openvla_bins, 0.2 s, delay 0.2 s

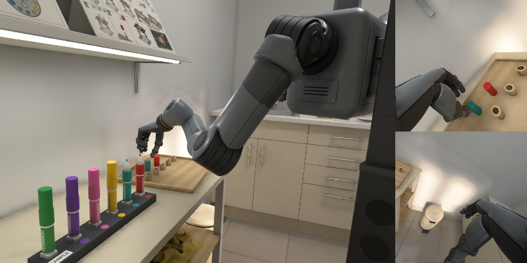R 442 -147 1301, -4 98 19, -70 -16 70, 96, tips 17 -13 122, 29 106 123, 6 107 125, -18 107 121. L -186 73 1058, -26 93 26, 77 36 -53, 31, tips 17 -23 124, 26 -71 124, 6 -70 125, -13 -41 67. Base. Camera 358, 4 -98 -18

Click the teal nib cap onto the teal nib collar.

128 128 128 128 128 128 255 128 128 128 128 128 128 128 128 128 128 128 128 128 136 130 128 128 128 83 128 128 128 128 128 128 128 128 128 128 128 128 128 128 128
